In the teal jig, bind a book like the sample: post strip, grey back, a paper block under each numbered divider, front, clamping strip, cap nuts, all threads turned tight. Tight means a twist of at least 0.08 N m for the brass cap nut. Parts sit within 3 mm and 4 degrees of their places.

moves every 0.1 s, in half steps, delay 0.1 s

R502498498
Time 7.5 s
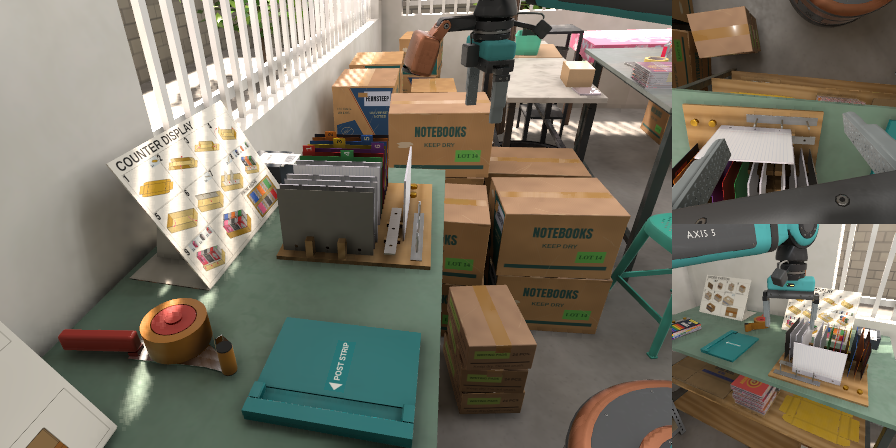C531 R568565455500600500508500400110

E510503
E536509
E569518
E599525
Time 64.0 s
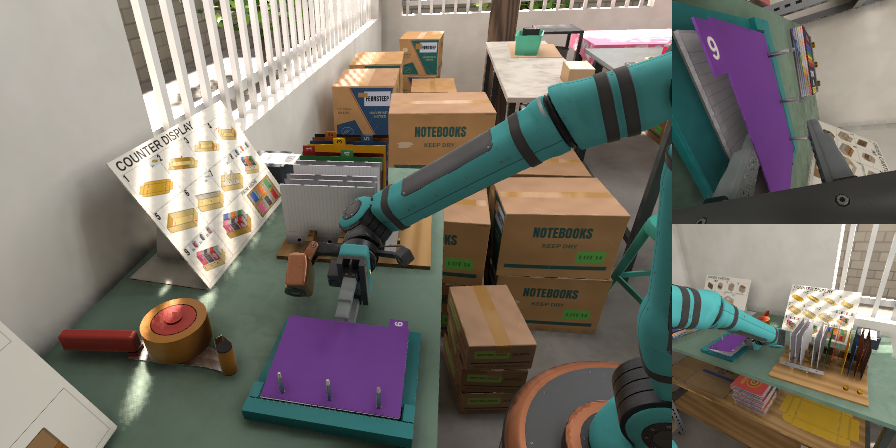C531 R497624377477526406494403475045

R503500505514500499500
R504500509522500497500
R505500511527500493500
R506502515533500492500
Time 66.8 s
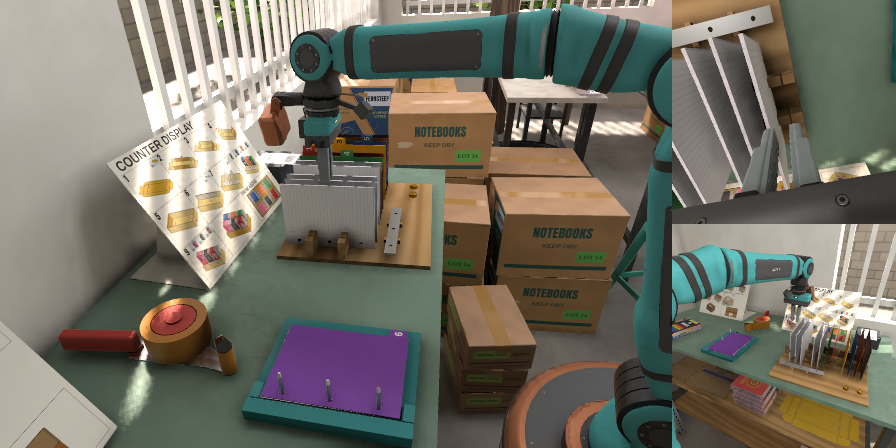C531 R492593452499600496479496402013

R501508514
hold
hold
hold
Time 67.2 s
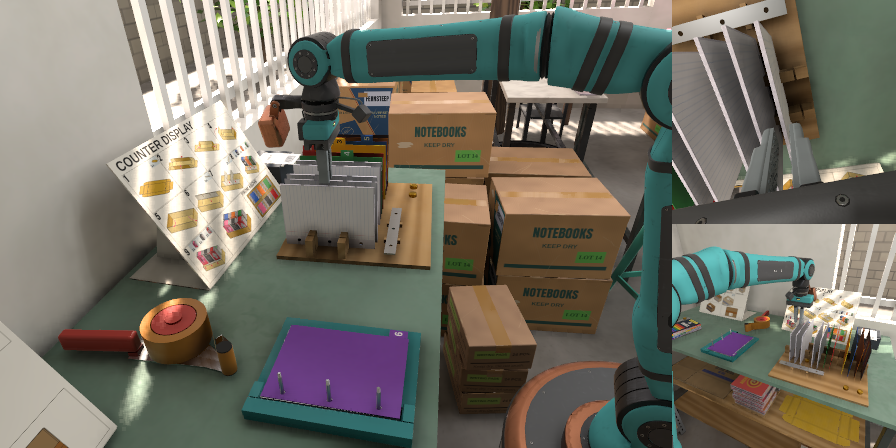C531 R492595455500600500479500402013

R502510498
R502524498
R502536498
R502542500
R502542500
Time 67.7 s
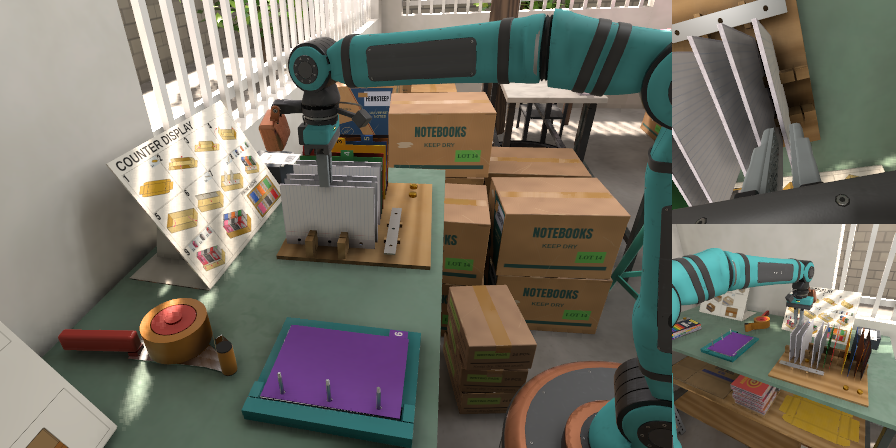C531 R491598455500600500479500402013

R502538500
R502526498
hold
R502504498
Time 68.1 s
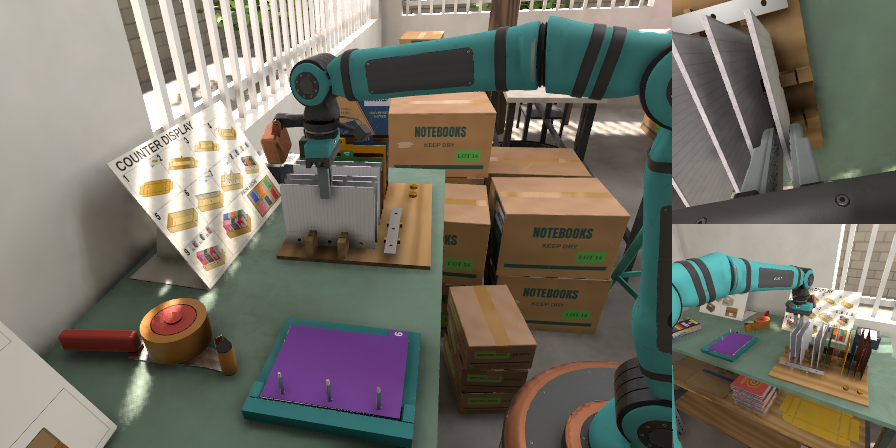C531 R492605455500600500479500402013

R502500498500500500487
hold
hold
hold
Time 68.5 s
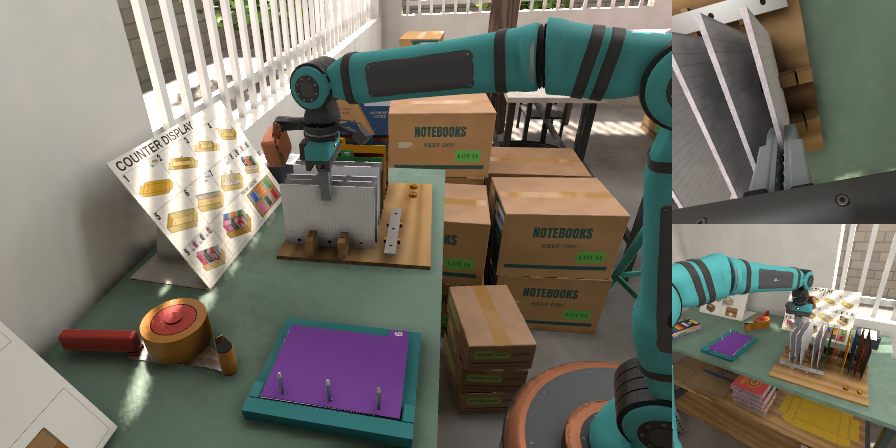C531 R491605455500600500479500402004

R502494500
R502478500
R502458498
R503432495
R504414489497500503500
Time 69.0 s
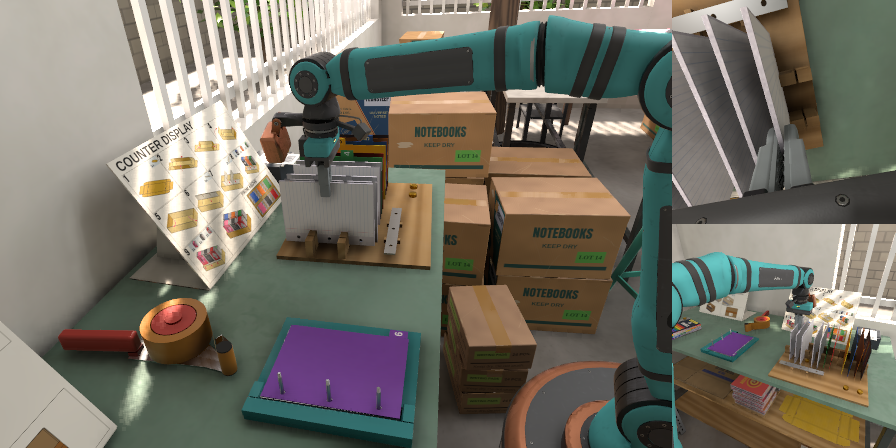C531 R491602455500600500479500402004

R505412476491500504500
R506422460480500504500
R505450438469500507500
R506480421461500508500
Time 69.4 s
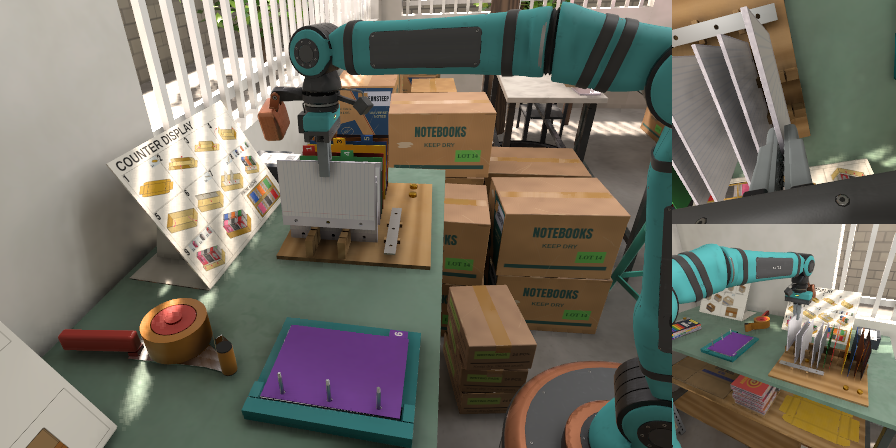C531 R492590451498600494479494402004

R509502406455500510500
R509514398451500510500
R510520394450502513500
R510522392448502513500
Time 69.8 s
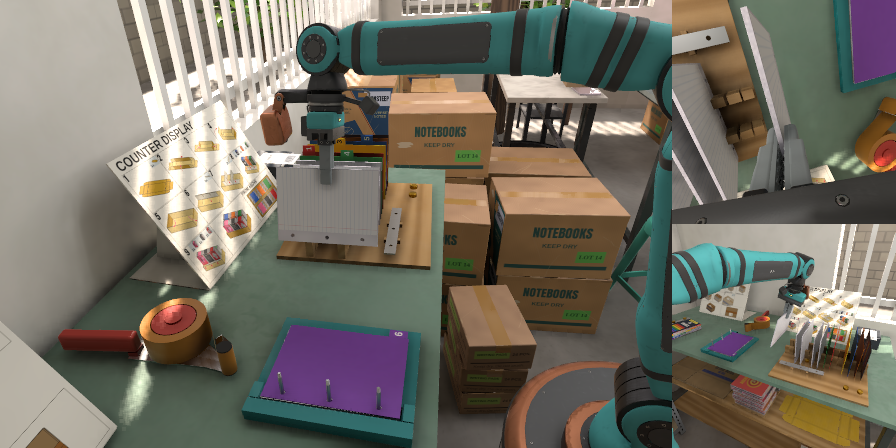C531 R493590437494596472480471406004

R510522392448502513500
R509522392445502512500
R509520392445502512500
R511520393447500512500
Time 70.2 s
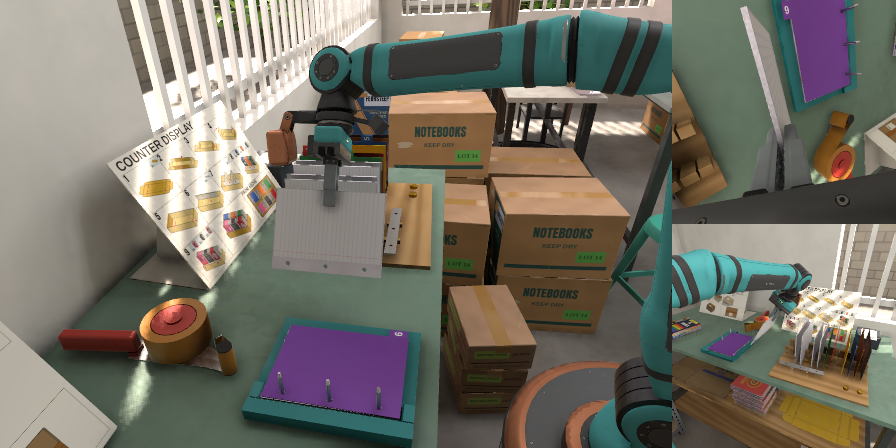C531 R494594419487581443482442421004

R511518393447500512500
R511520393447502512500
R510520395447502512500
R510518397447502512500
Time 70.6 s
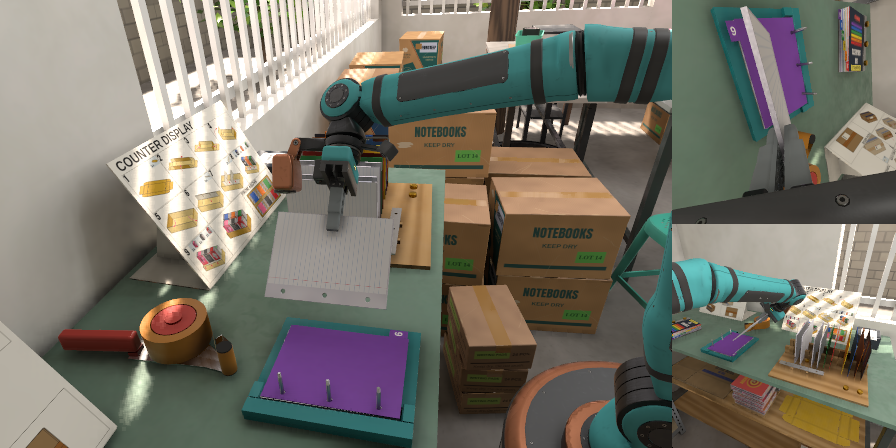C531 R495597405483565426486424437004

R511518397447502512500
R512518399447502512500
R511524405449502512500
R509534416455500510500
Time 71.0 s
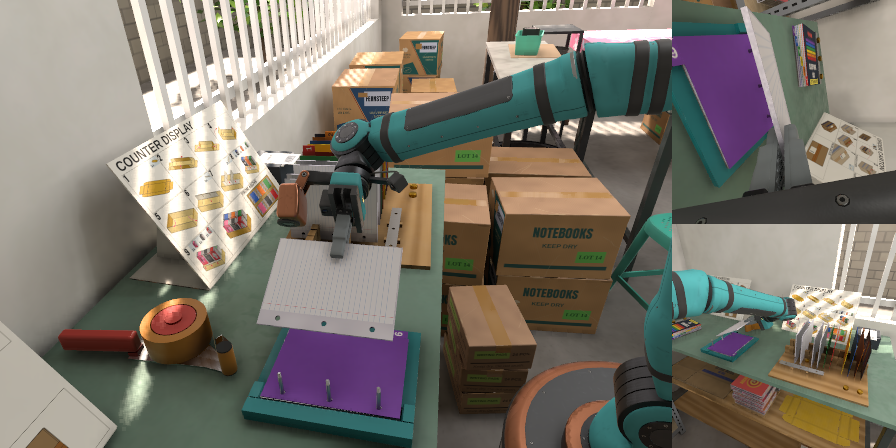C531 R496600389479541411491409460004

R509548432463500509500
R506560449473500506500
R507564468
R504562483
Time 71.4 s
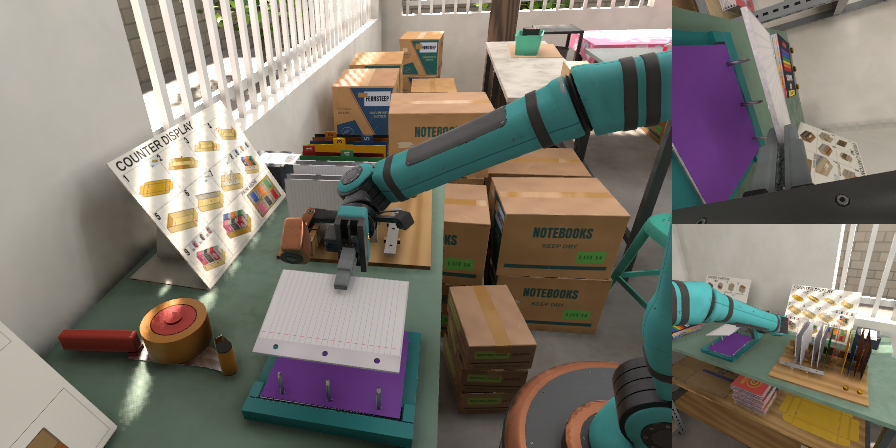C531 R497608379477522405495402479004

R504544491496500501500
hold
hold
hold
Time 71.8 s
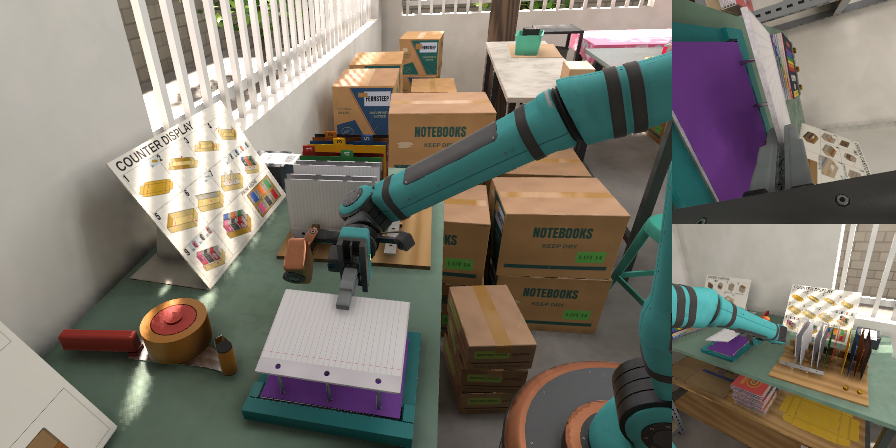C531 R497615378477519405496402481004

hold
R502502500
R500506500
R500512500
R500516498
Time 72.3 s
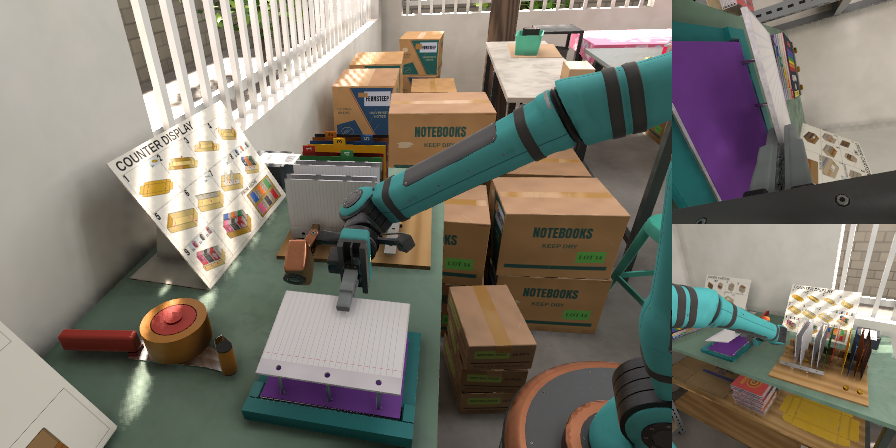C531 R497615378477519405496402481004

R501522498
R501528498
R502532500
R502534500502500500500
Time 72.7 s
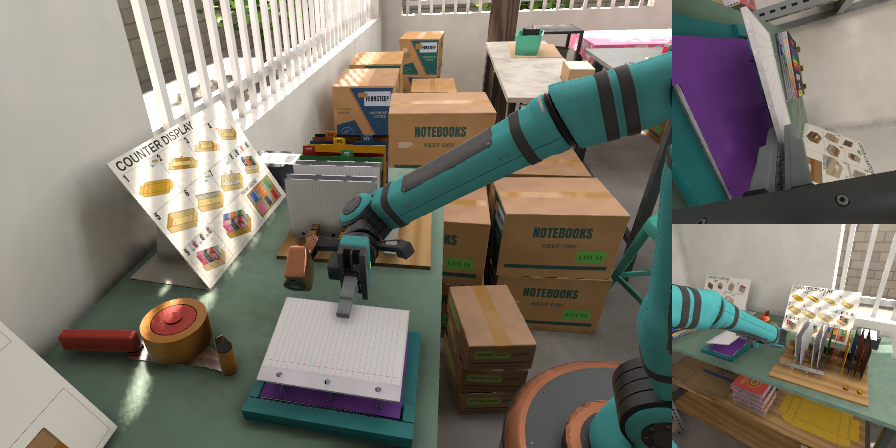C531 R497619378477519405496402482004

R502532500
R502526500
R502518500
hold
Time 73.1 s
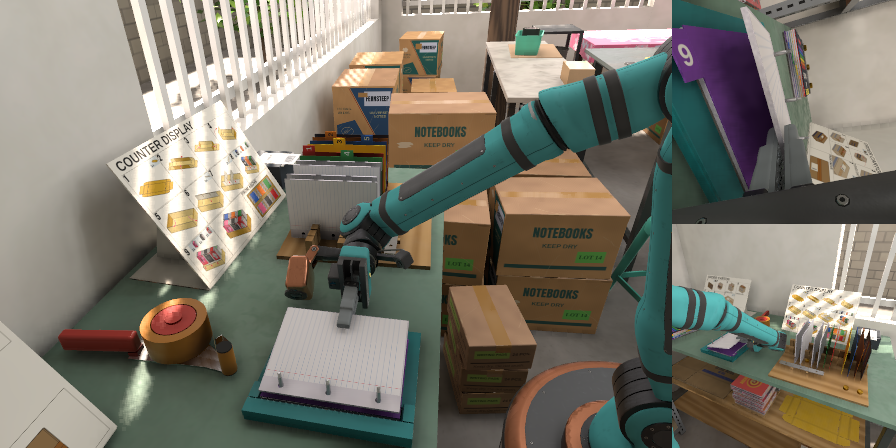C531 R497624378477520405495402481004

hold
hold
hold
R502498500502500500526
hold
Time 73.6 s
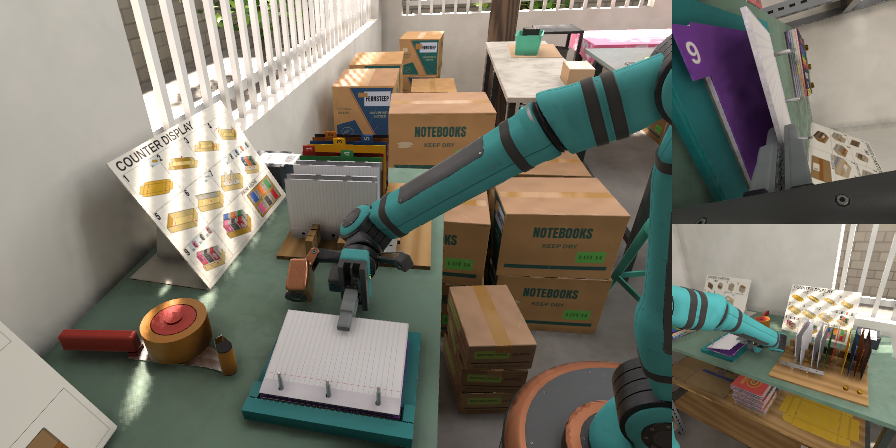C531 R497625378477520405496402481004

hold
hold
hold
R503498503506500499500
R504498509514500497500
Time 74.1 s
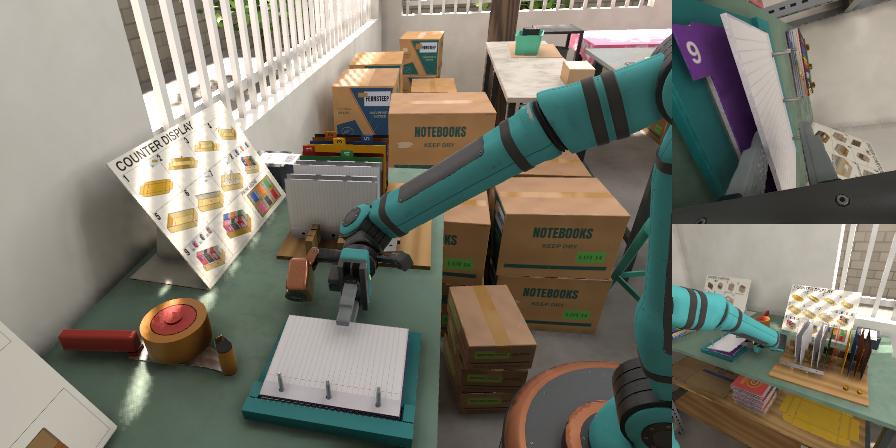C531 R497625378477520405495402480030

R506498517521500495500
R507498521528500495500
R508498525531500492500
R509500527533500492500
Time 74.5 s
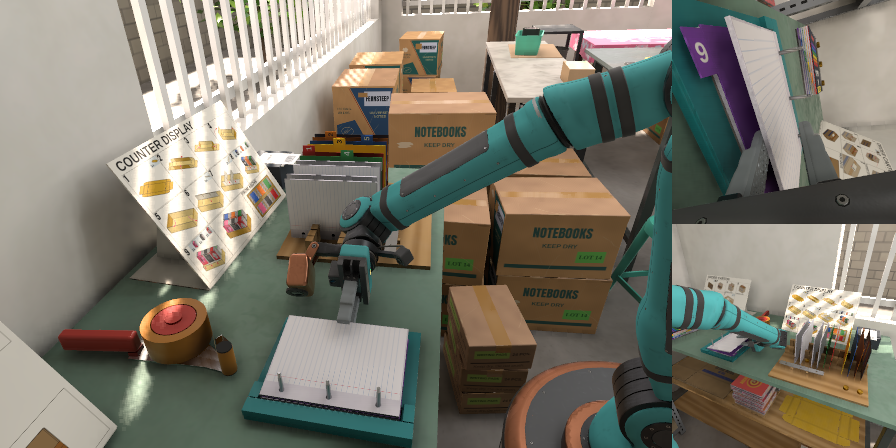C531 R497626380478529407493404472030

R508500525531500493500
R508498523528500495483
R506486532522500497500
R505472546518500496500
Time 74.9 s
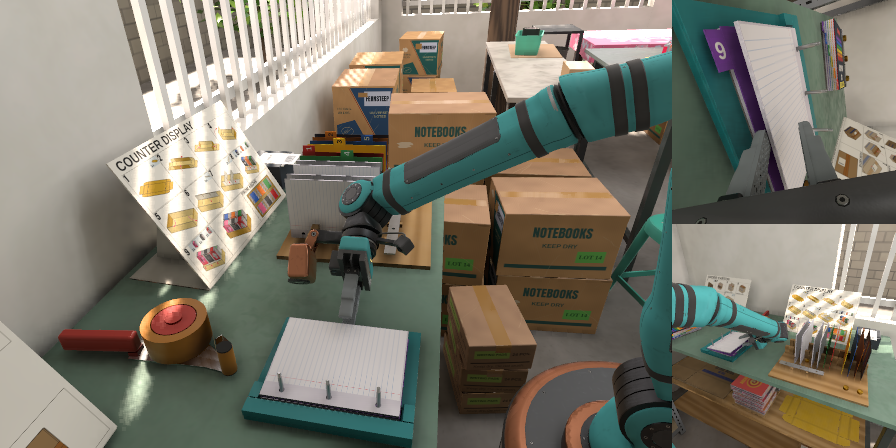C531 R498626384479545413490411457020

R506456568518500496500
R506442587519500495500
R508430603523500494500
R508422613525500494500
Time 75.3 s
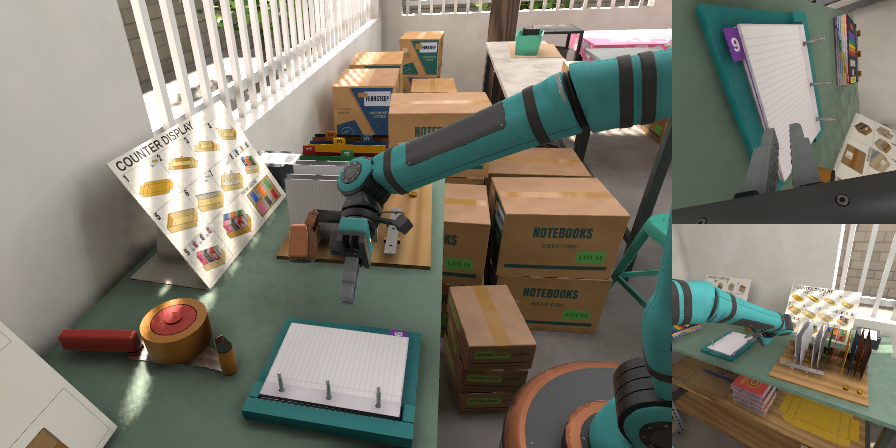C531 R499621393480553418488415448013

R508418619527498494500
R507416624529498493500
R507416624530498495500
R509416625529500493500
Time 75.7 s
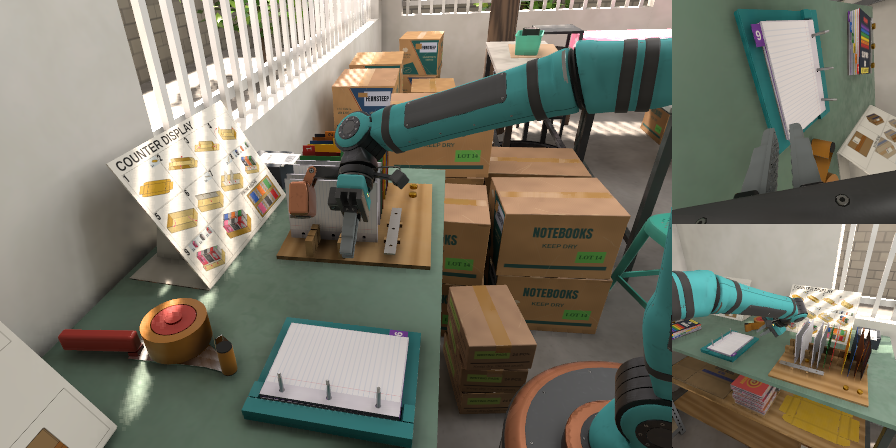C531 R500609411483565426485424437013

R508416625527500494500
R508416625527500494500
R507418626527498494500
R507420628529498493500
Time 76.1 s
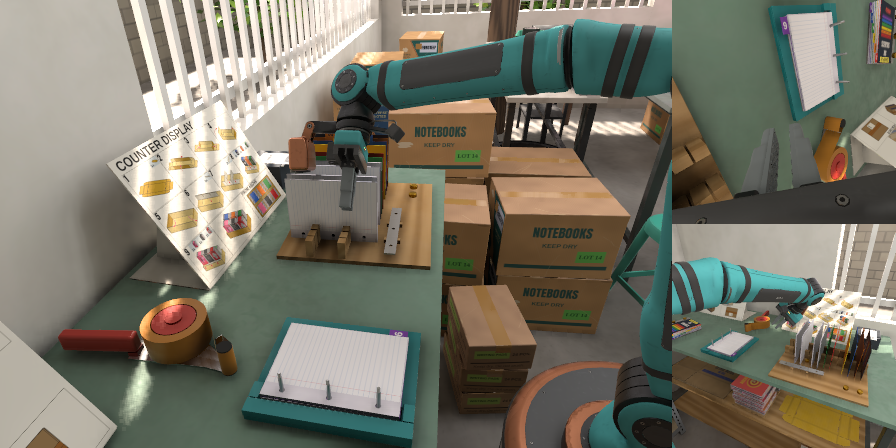C531 R501596431485576436483435426013

R508432632529498493500
R508446636531498493500
R510462641531498493500
R511476647533498493500
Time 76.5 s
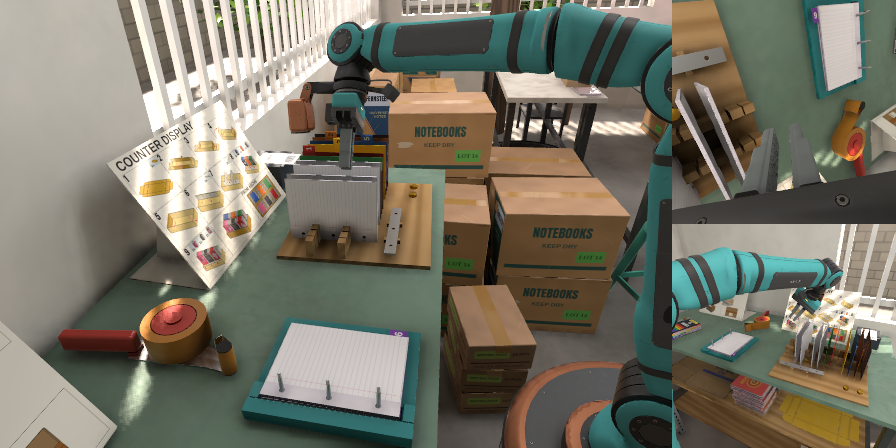C531 R502585451488585449481447417013

R509488652533500493500
R510494654535500492500
R510498656535500492500
R510498656535498492500
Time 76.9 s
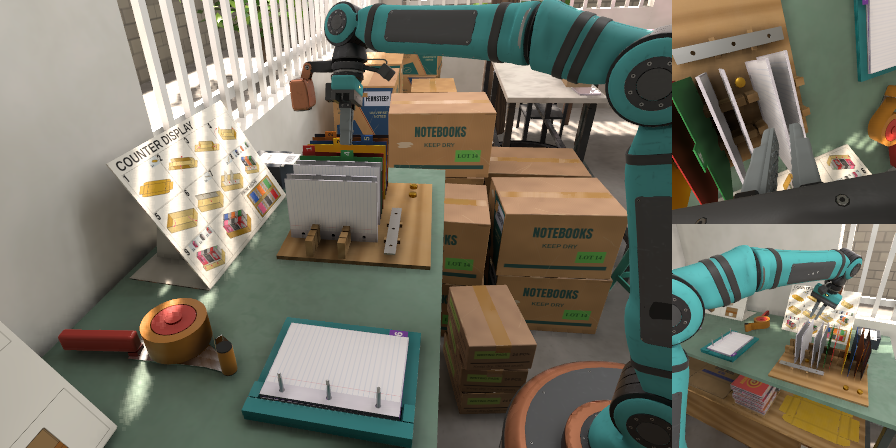C531 R503583474492593464480463409013

R511498657535498492500
R510500656535498492500
R509508643533498493500
R508520627529498494500
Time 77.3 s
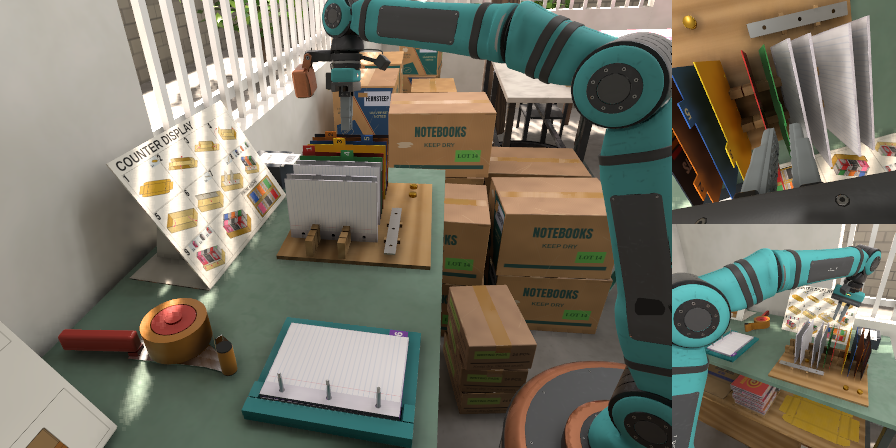C531 R505583502496599483479483404013

R506536601523498495500
R506550574518498496500
R503558544
R503556522
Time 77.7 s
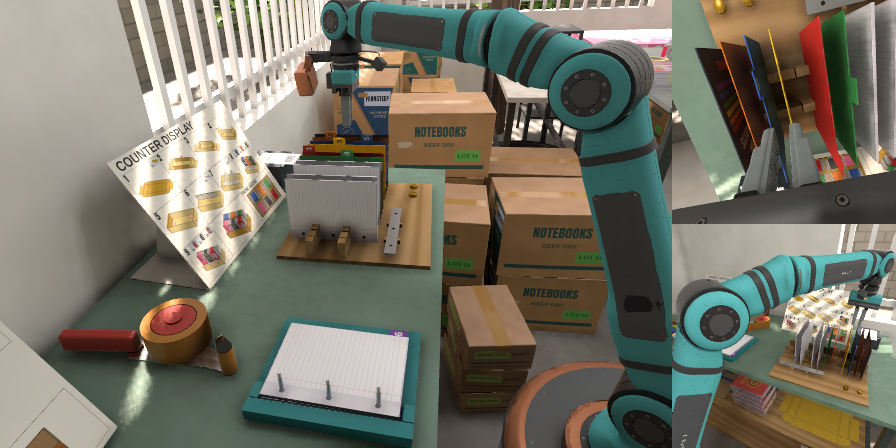C531 R505587516499600494479494402013

R502540508
hold
hold
hold
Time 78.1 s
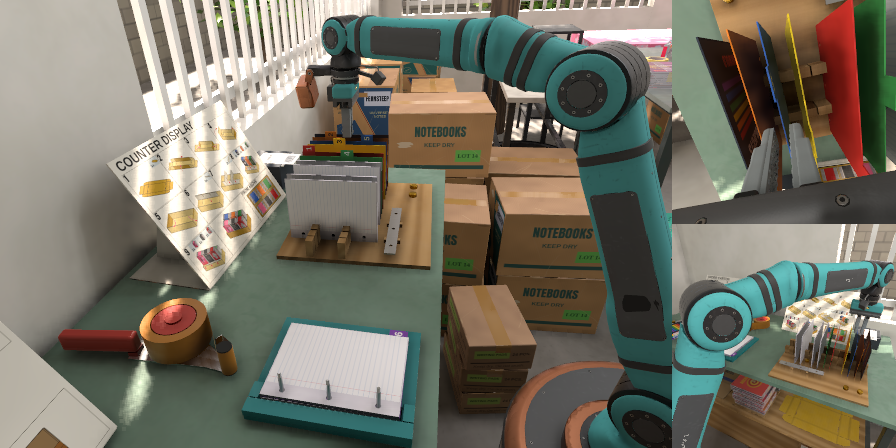C531 R505595519500600497480497402013

hold
R502512498
R502524498
R502536498502502500500
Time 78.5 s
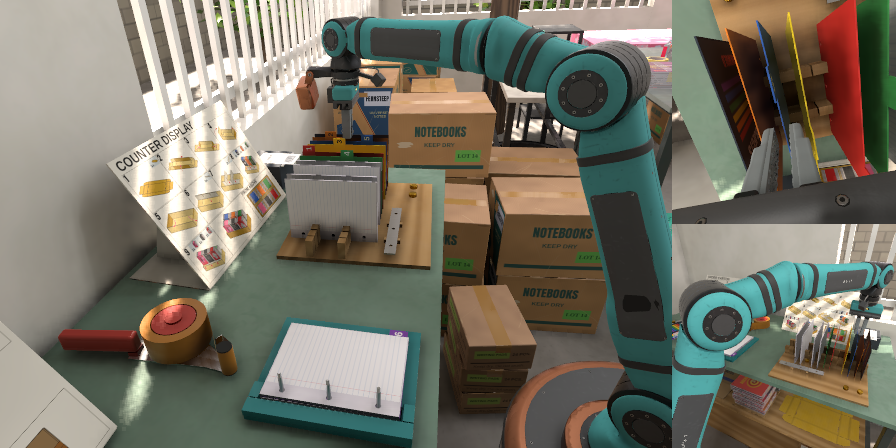C531 R505596519499600497480497402013

R501540496
R501540496
R503538495
R503526497
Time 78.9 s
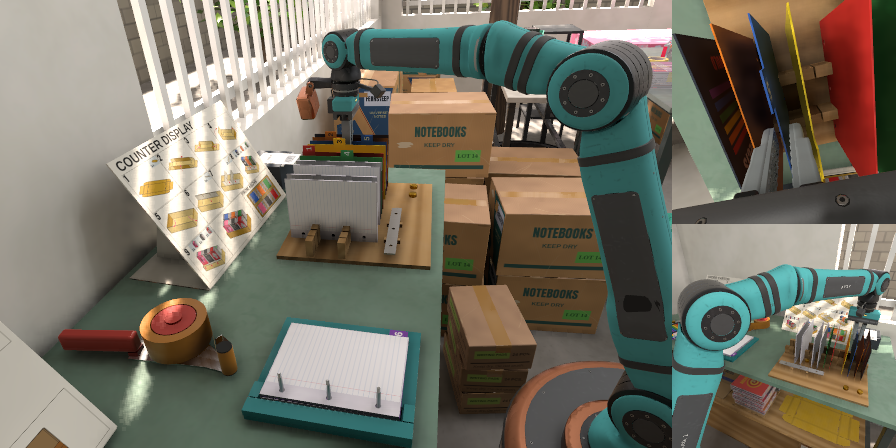C531 R505603519500600498479498402013

hold
hold
R502498500500500502487
hold
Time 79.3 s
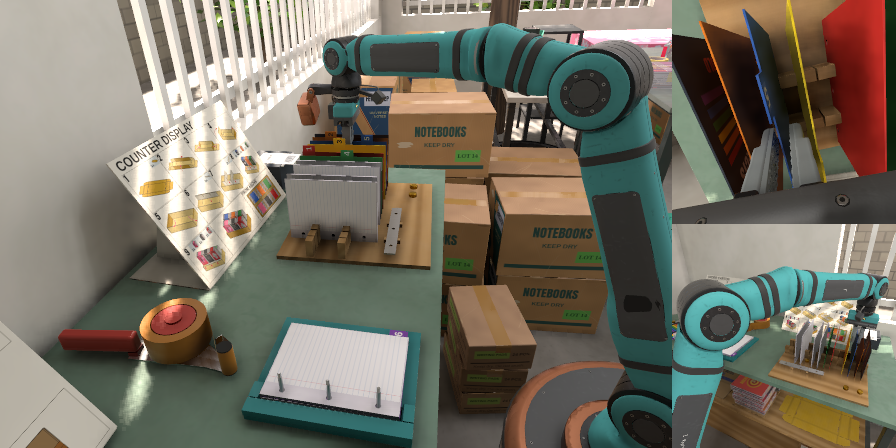C531 R505605519500600498479498402003

hold
R502498498500500500500
R502494498
R502480498
R502458500
R502430500
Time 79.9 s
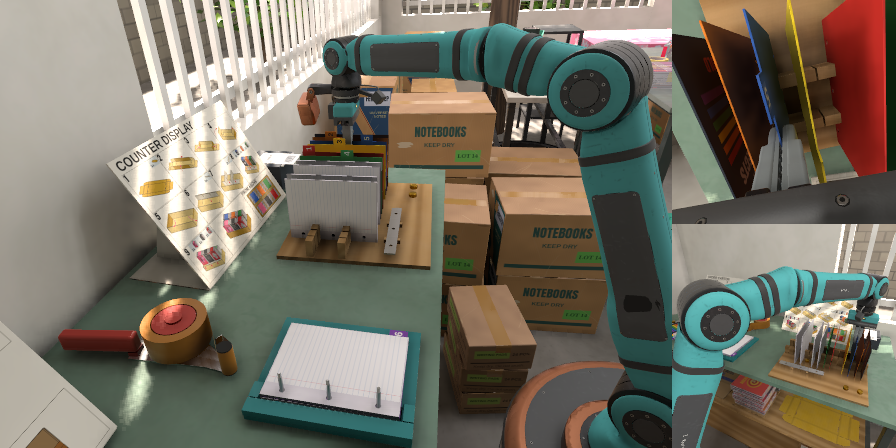C531 R505605519500600497479497402001

R502404500
R502380500
R502364498
R502354498
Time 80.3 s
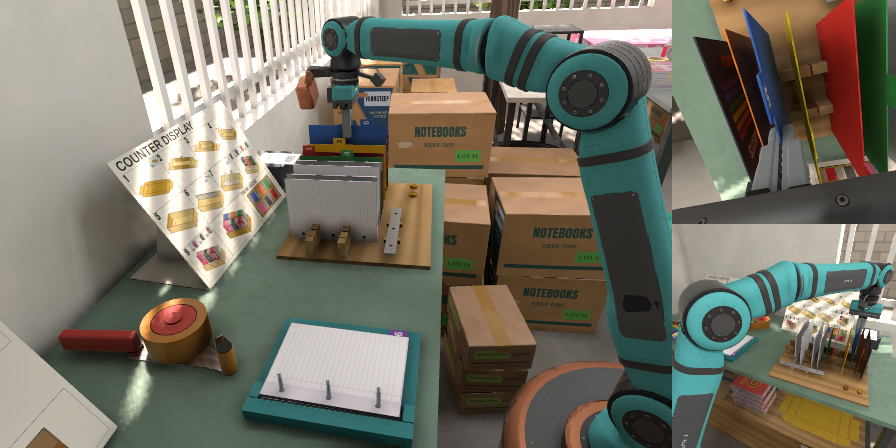C531 R505593519500600498479497402001

R503352495
R501362487498500500500
R502378473494500501500
R501408447486500503500
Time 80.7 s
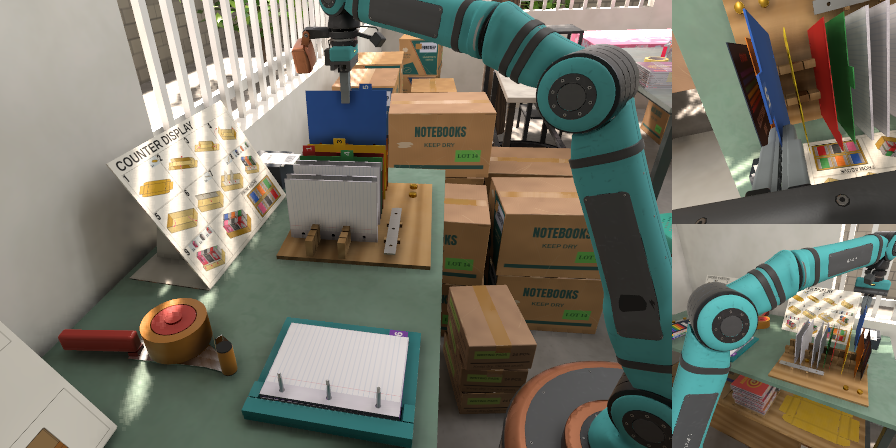C531 R505571519499600498479497402001

R498440423480500504500
R495476393473500506500
R494504370467500507500
R495522354463500508500
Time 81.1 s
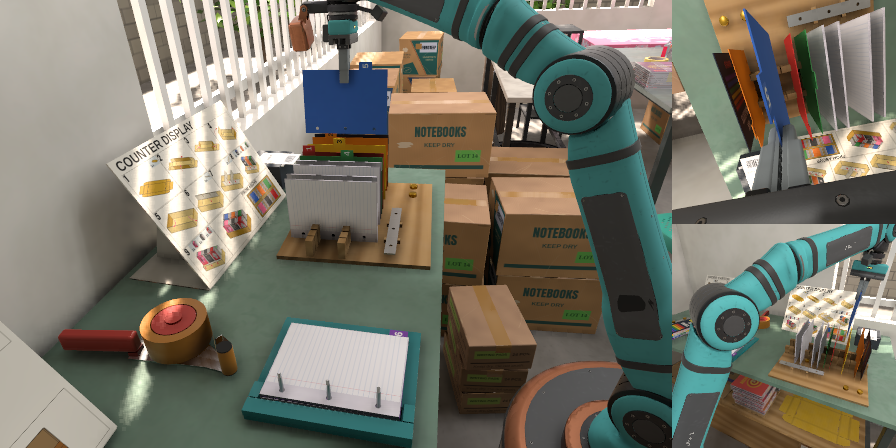C531 R504560509497599489479489403001

R495530346461500510500
R495534344461502510500
R493534342459502511500
R493534344459502509500
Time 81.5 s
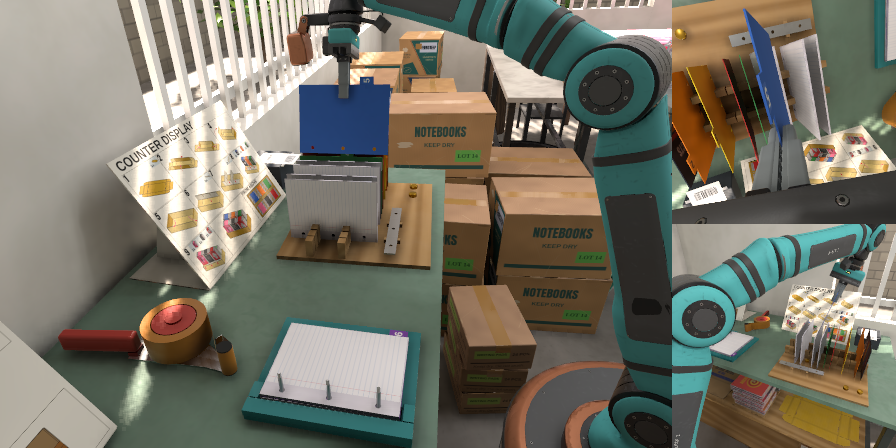C531 R503564487493595470480469407001

R492534344459500509500
R494536344461500509500
R495540346461502509500
R495544347461502509500
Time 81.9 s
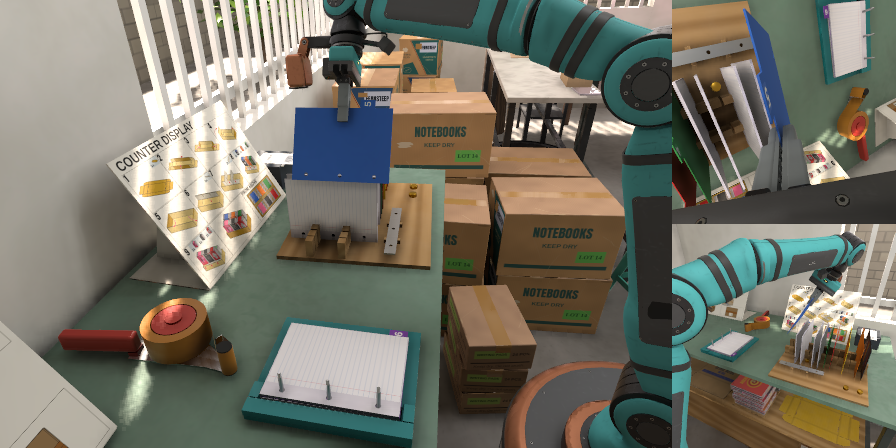C531 R502570463489586451482450416001

R494550352461502509500
R494556356461502511500
R495560358463502510500
R495566360463502508500
